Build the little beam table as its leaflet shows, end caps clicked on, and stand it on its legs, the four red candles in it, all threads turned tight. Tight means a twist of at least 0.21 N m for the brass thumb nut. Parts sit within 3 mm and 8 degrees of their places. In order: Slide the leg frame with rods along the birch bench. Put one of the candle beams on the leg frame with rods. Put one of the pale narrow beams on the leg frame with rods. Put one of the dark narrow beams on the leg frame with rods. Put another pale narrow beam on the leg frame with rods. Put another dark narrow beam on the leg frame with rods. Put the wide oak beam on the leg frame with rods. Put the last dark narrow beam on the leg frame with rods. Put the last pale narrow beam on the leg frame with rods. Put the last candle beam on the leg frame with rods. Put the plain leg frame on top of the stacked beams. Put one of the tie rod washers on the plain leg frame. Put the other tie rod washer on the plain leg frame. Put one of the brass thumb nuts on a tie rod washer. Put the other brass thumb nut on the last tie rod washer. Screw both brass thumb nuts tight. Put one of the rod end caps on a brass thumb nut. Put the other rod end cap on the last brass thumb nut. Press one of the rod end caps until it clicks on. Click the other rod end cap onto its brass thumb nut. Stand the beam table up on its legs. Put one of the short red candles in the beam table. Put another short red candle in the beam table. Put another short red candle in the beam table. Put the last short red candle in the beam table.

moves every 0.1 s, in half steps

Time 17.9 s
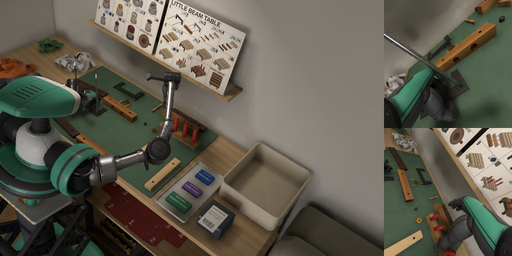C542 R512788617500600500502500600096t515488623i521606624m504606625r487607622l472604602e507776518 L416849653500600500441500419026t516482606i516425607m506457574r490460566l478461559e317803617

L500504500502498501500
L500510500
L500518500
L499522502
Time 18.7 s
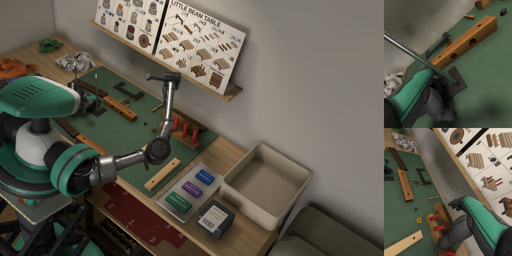C542 R512788617500600500502500600096t515488623i521606624m504606625r487607622l472604602e507776518 L416854654500600501441500419026t516482606i516425607m506457574r490460566l478461559e318804616

Li500500501
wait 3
L500504500t501500500
hold
Li500499501
hold
hold
Lt501495500i501505500
hold
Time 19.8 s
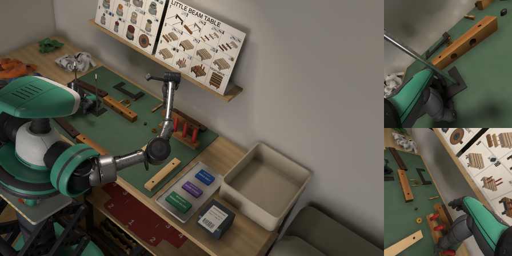C542 R512788617500600500502500600096t515488623i521606624m504606625r487607622l472604602e507776518 L416854654500600501441501419025t516481606i517425607m506457574r490460566l478461559e318804616

Li500505500
Li500505500
Li500504500
Lt500499500i500504500
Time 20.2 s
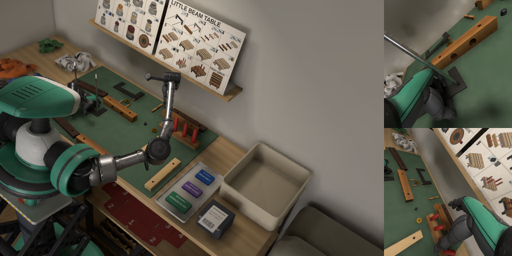C542 R512788617500600500502500600096t515488623i521606624m504606625r487607622l472604602e507776518 L416854654500600501442500419019t517478606i517431607m506457574r490460566l478461559e318804616

Lt499503500i500504500
Li500504500
Li501504501
Li500504501
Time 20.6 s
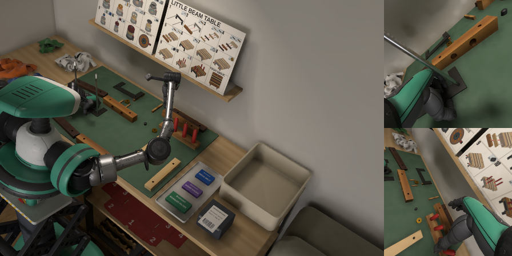C542 R512788617500600500502500600096t515488623i521606624m504606625r487607622l472604602e507776518 L416854654500600501442500419020t516480606i518435607m506457574r490460566l478461559e318804616

Li500504501
Li500505500
L498504496t501496499i501504498
Lt501487497i502511494m500500497r500500498l501500498
Lt502479494i504517490r500500497
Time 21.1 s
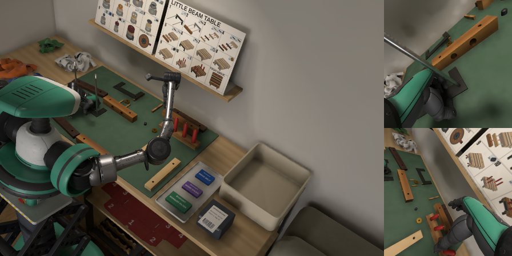C542 R512788617500600500502500600096t515488623i521606624m504606625r487607622l472604602e507776518 L416855654500600501442500419015t516477606i518438607m506457573r490460565l479461559e318804616

Lt502479493i504519488m500500497l501500497
Lt503478491i505522486m500500497r500500497
Li505523485m500500497r500500497l501500498
Li505524485m500500497l500500498
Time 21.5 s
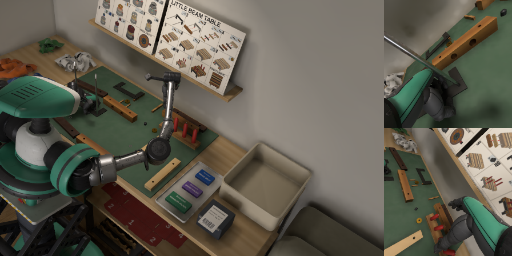C542 R512788617500600500502500600096t515488623i521606624m504606625r487607622l472604602e507776518 L416854654500600501441500419013t517475607i518436608m506457569r490460562l479461556e318804616

Lm500500497r500500497l500500498
hold
L499506497i505524484m500500497r500499497l500499498
L501502487500502500500
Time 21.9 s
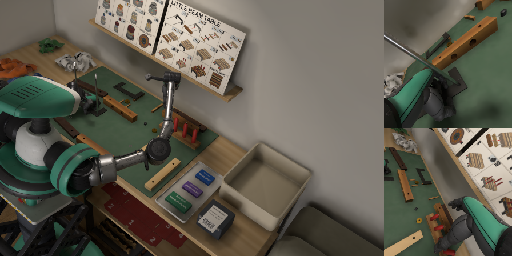C542 R512788617500600500502500600096t515488623i521606624m504606625r487607622l472604602e507776518 L416854654500600501441500419013t517474608i518436609m506457565r490460559l479460553e318804616

L502500478500506500500
L505500468500508500500t502480489m500499498r500499498l500499498
L506500462498510499500
L510500452498514499500
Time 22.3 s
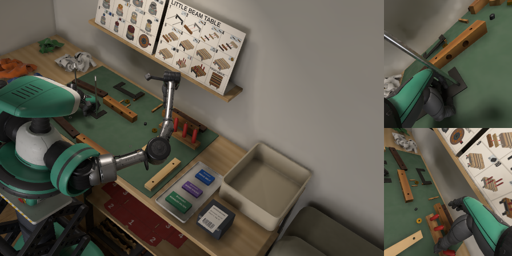C542 R512788618500600500502500600096t515488623i521606624m504606625r487607622l472604602e507776519 L417854649500600500437500422013t517474608i517436609m506456563r490459557l478459551e316804616

L510500448500518500500i506525483m500499499r499499499l500499499
L513500443500522500500
L515502444500526500500
L515502444500530500500
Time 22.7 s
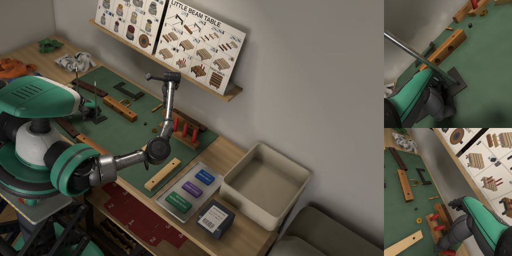C542 R512788617500600500502500600096t515488623i521606624m504606625r487607622l472604602e507776518 L419854639500600501426501433014t518474608i517436609m506455563r490458556l478458551e315804615

L515502444500532500500
L517502443499534502500
L518502446499536502500
L519502444500540500500
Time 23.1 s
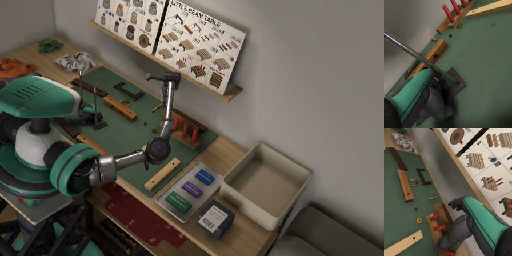C542 R512788617500600500502500600096t515488623i521606624m504606625r487607622l472604602e507776518 L422854629500600500413500451014t519474608i517436609m506455563r490458556l478458551e315804615

L521502445500542500500e507496504
L524502447500546500500
L526502448500550500500
L529502452500550500500t498480488r500499500
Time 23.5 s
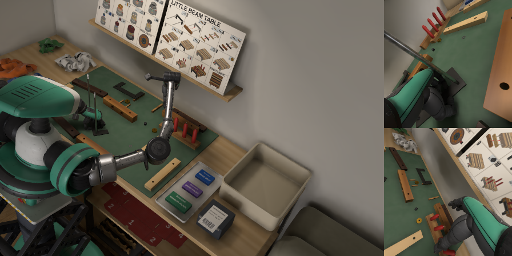C542 R512788617500600500502500600096t515488623i521606624m504606625r487607622l472604602e507776518 L426854619500600501402500480014t519474608i517436609m506455563r490458556l478458551e317804616

L531502456498550499500
L535504460498550499500
L536504466500552500500
L541504471499552502500
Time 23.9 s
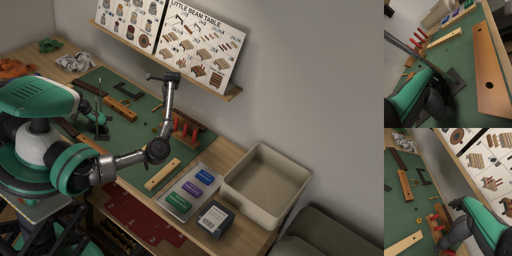C542 R512788617501600500502500600096t515488623i521606624m504606625r487607622l472604602e507776518 L432854613500600500401500513014t519474608i517436609m506455563r490457556l478458551e324806618

L546504474499550502500
L551504477500548500500
L553504480501546498500
L557504487500542500500
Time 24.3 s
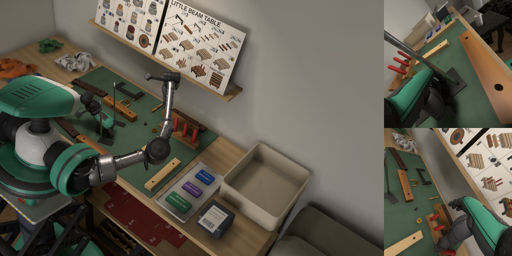C542 R512788617501600500502500600096t515488623i521606624m504606625r487607622l472604602e507776518 L442854609500600500410500543014t518474608i517437609m506455563r490457556l478458551e336810621

L556504491500536500500
L554502495500530500500
L550502497500524500500
L540502498500518500500
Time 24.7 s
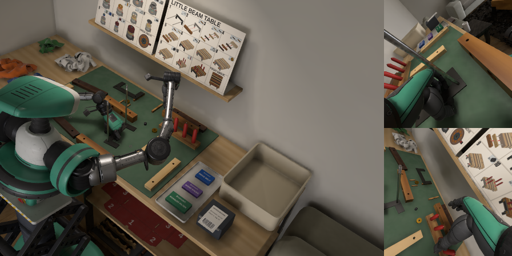C542 R512788617501600500502500600096t515488623i521606624m504606625r487607622l472604602e507776518 L451854608500600500419500559014t519475609i518437609m506455563r490457556l478458551e350812622

L530502501501512498500
L524504503501508498500t497479487
L524504503501506498500
L520504502
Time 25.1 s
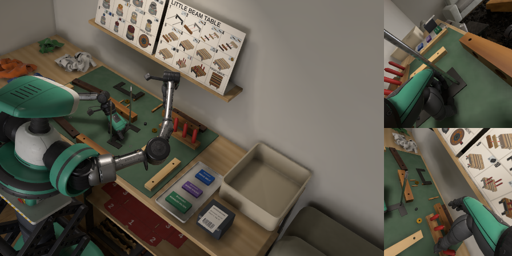C542 R512788617501600500502500600096t515488623i521606624m504606625r487607622l472604602e507776518 L455854607500600500423500563014t519475609i518437609m506455563r490457556l478458551e355812621

hold
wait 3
Lt498488494i503513493
Lt501500500i500501500
Lt500501500i500499500
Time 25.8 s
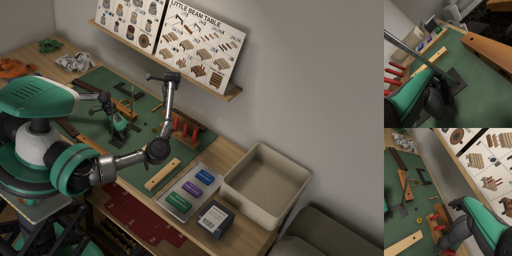C542 R512788617500600500502500600096t515488623i521606624m504606625r487607622l472604602e507776518 L456853608500600500423500563014t520475609i518437609m506455563r490457556l478458551e356812621

Lt499502500i499498500
Lt499503500i499497500
Lt499504500i500497500
Lt498508500i499491499m500501504r500501504l501502503
